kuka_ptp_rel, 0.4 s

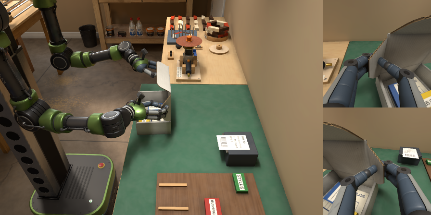R joints 14 0 102 77 -82 23, 619 -158 164, 88 41 -25, 42 -91 0, 0, tips 0 -8 143, 12 6 146, -12 9 146. L joints 2 -8 111 70 -62 30, 601 108 165, 94 -25 -25, -26 -97 0, 0, tips 0 9 144, 12 -5 145, -12 -8 146. Torso joints 677. Base. Camera 673 -935 813, -6 77 -64, 100 6 -3

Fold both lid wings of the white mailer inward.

R: PTP_REL {A1 -11.92, A2 -7.55, A3 7.50, A4 -12.78, A5 26.82, A6 12.24}
R: GRIP(0.5)
L: PTP_REL {A1 -9.21, A2 -1.70, A3 1.26, A4 -11.71, A5 17.28, A6 10.93}
L: SET_middle({middle_x 0.0, middle_y 1.2, middle_z -0.2})
